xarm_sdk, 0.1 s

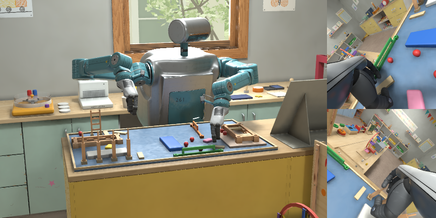R 570 -431 157, 5 0 -100, 99 -14 5, 16, tips 17 25 107, 17 68 107, 6 44 74. L 646 -112 31, -1 0 -100, -81 58 1, 17, tips 17 -24 106, 17 -69 107, 6 -44 75. Base. Camera 2159 -973 591, -89 38 -24, 39 92 -1
right.set_servo_cartesian([569.8, -430.6, 157.2, 176.9, -0.4, 81.9])
right.set_gripper_position(137)
right.move_thumb(16.7, 25.4, 106.9)
right.move_index(17.2, 67.9, 107.4)
right.move_middle(6.4, 43.9, 74.0)
left.set_servo_cartesian([646.3, -112.0, 31.1, 179.5, -0.2, -125.4])
left.set_gripper_position(151)
left.move_thumb(17.4, -24.3, 106.2)
left.move_index(17.1, -69.1, 107.4)
left.move_middle(6.2, -43.6, 74.6)
base.move(0.0, 0.0, 0.0)

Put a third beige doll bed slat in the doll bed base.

right.set_servo_cartesian([562.1, -485.9, 159.2, 178.9, 0.0, 82.1])
right.set_gripper_position(136)
right.move_thumb(17.1, 25.3, 107.2)
right.move_index(17.0, 67.8, 107.3)
right.move_middle(6.4, 44.0, 73.7)
left.set_servo_cartesian([652.2, -118.5, 20.1, 179.8, 0.3, -126.1])
left.set_gripper_position(157)
left.move_thumb(17.4, -24.1, 106.3)
left.move_index(17.1, -69.0, 107.5)
left.move_middle(6.2, -43.6, 74.2)
base.move(0.0, -0.1, 0.0)
